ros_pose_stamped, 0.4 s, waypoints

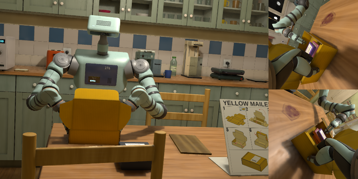R 565 -131 35, 19 2 -98, -9 100 0, 3, tips 14 32 104, 16 48 105, 4 48 104. L 556 90 47, 31 1 -95, -3 100 0, 5, tips 13 -30 104, 18 -48 105, 3 -49 104. Base. Camera 2029 -28 460, -98 12 -14, 11 99 8
right_pose: {position: {x: 0.5651, y: -0.1306, z: 0.0351}, orientation: {x: -0.046, y: 0.994, z: 0.004, w: 0.095}}
right_gripper: {position: 0.0033}
right_thumb: {thumb_x: 0.0139, thumb_y: 0.0324, thumb_z: 0.1038}
right_index: {index_x: 0.0158, index_y: 0.0483, index_z: 0.1052}
right_middle: {middle_x: 0.0037, middle_y: 0.0483, middle_z: 0.1042}
left_pose: {position: {x: 0.5564, y: 0.0900, z: 0.0474}, orientation: {x: -0.017, y: 0.987, z: 0.003, w: 0.159}}
left_gripper: {position: 0.0054}
left_thumb: {thumb_x: 0.0127, thumb_y: -0.0303, thumb_z: 0.1038}
left_index: {index_x: 0.0178, index_y: -0.0479, index_z: 0.1048}
left_middle: {middle_x: 0.0031, middle_y: -0.0487, middle_z: 0.1040}
base: {forward: 0.0000, left: 0.0000, turn_left: 0.000}

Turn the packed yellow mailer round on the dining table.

right_pose: {position: {x: 0.5640, y: -0.1333, z: 0.0357}, orientation: {x: -0.043, y: 0.994, z: 0.006, w: 0.096}}
right_gripper: {position: 0.0009}
right_thumb: {thumb_x: 0.0172, thumb_y: 0.0603, thumb_z: 0.0889}
right_index: {index_x: 0.0163, index_y: 0.0284, index_z: 0.0953}
right_middle: {middle_x: 0.0033, middle_y: 0.0399, middle_z: 0.1010}
left_pose: {position: {x: 0.5551, y: 0.0872, z: 0.0484}, orientation: {x: -0.016, y: 0.986, z: 0.005, w: 0.165}}
left_gripper: {position: 0.0000}
left_thumb: {thumb_x: 0.0139, thumb_y: -0.0403, thumb_z: 0.1003}
left_index: {index_x: 0.0169, index_y: -0.0409, index_z: 0.1023}
left_middle: {middle_x: 0.0033, middle_y: -0.0466, middle_z: 0.1032}
base: {forward: -0.0090, left: -0.0682, turn_left: 0.121}
